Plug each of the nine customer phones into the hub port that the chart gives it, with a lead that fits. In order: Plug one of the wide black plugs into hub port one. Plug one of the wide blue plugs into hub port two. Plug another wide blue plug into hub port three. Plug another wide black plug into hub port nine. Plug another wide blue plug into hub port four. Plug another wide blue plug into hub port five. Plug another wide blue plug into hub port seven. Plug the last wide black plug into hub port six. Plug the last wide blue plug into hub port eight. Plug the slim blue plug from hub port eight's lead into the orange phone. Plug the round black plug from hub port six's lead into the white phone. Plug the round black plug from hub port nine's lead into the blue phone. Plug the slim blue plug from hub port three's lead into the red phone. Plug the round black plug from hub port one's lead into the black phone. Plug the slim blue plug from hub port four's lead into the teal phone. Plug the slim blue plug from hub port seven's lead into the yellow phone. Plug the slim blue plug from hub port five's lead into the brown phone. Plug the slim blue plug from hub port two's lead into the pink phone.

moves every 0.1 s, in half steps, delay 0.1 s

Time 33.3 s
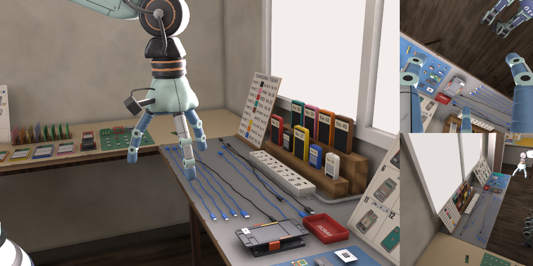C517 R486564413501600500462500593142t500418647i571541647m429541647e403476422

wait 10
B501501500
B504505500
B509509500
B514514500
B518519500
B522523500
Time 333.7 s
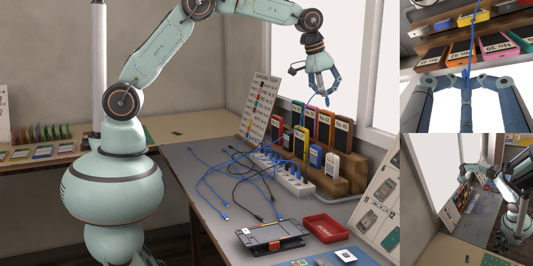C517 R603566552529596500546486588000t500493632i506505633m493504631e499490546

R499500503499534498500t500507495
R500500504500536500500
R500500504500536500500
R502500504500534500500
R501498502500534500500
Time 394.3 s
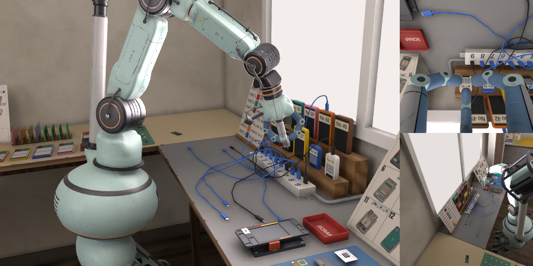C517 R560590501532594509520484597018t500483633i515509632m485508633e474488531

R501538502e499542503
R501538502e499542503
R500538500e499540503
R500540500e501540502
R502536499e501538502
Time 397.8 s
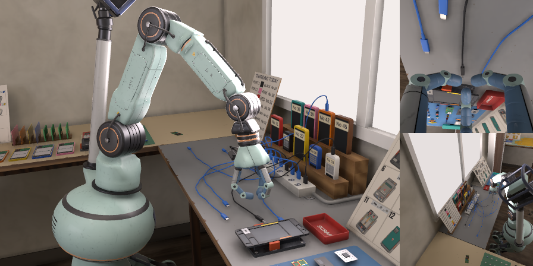C517 R535621478512597480599488501018t500483633i515509632m485508633e472506531

R497514499500502500500
R498504501
hold
hold
R501516493500496500500
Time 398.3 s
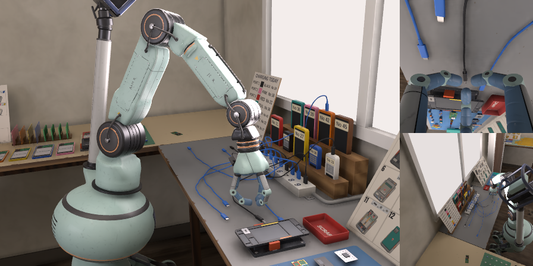C517 R534625478511597480599489498018t500483633i515509632m485508633e474507530

R501534488500492500500
R501542490
R502538495500496500500
R499528498
R500516500
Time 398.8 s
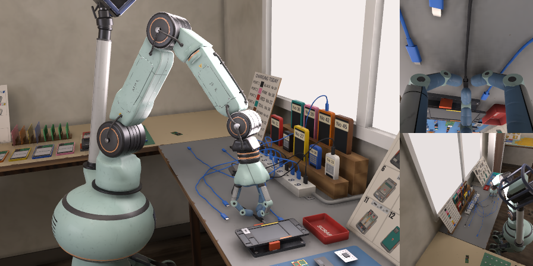C517 R534633476511597480599489502018t500483633i515509632m485508633e478510526

R498514501m500501502
Rm500501503
Rm500501504
Rm500501505
Rt500505500i496498500m501500504
R496514502
R496516502t500505500i496498500m502500503
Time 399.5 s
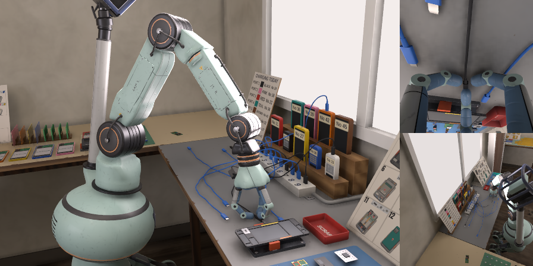C517 R535634476512597480599488503016t500484633i514508632m486508630e479511526

R497516504t500504500i496498500
Rt500499500i496498500
Ri496497500
R497514504i496497500m497502504
R497512504t500502499i499499498m499501502
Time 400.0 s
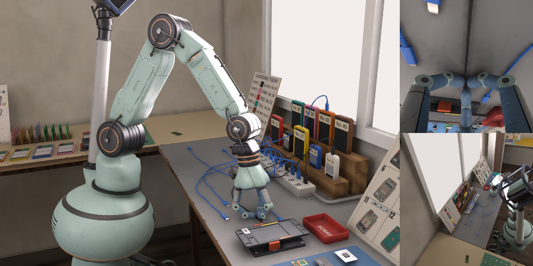C517 R535634476512597480599488503009t500487632i508505633m486507629e479511526

Rt500505498i497498496m502500501
R498510501t500504498
R498508501i497498498
R498506501
R498504501t500503498i496497497m503499501
R500498500t500504498
R500490500i495496496m503498501
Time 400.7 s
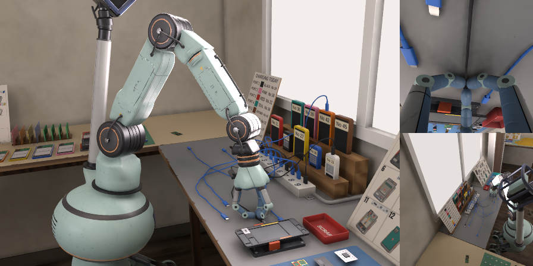C517 R534634476512597480599489503006t500490631i507505632m487507628e479511526

R500474500m501499501
R498460501t500503499i496497497m500500501
R500456500m500500501
R500462500i496496497
R500478500
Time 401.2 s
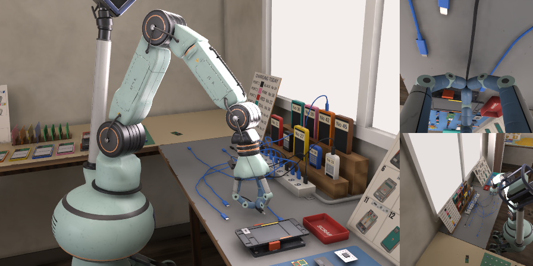C517 R534625476512597480599489503005t500491632i507506632m489507629e475508528

R500492500
hold
hold
R501484502500498500500
R505466504503494501500
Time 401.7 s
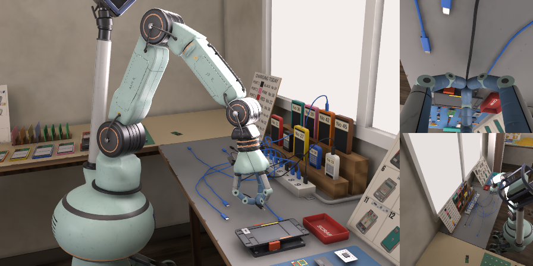C517 R534623476512597480599489503004t500491632i507506632m489507629e473507529

R510448515505484504500
R519438526506476506500
R528436535507472508500t500504498i495496496m501499500
R531440540508468511500i494495496m502499500
R532440542510466510500t500505497i493495495m502498499
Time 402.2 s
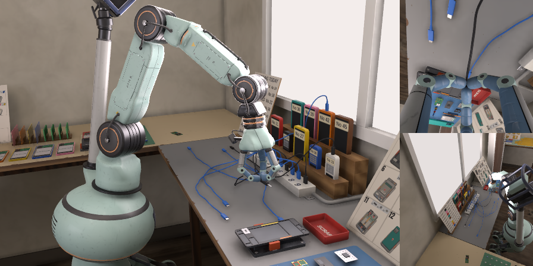C517 R539608483510599487597493522004t500491632i507506632m489506629e469505533

R533440544510466510500t500505497i493494494m503498499
R533440544509466509500t500506497i493494494
R534442543509466509500
R534440543508466511500
R535444547508466511500
